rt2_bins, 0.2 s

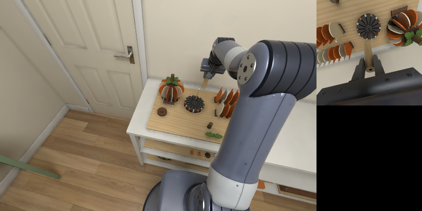R 642 33 1105, 35 0 -93, 0 100 0, 23. Base. Camera 15 170 1588, 60 14 -79, 22 -97 0

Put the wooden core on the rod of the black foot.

0 129 132 128 128 128 128 212 128 128 128
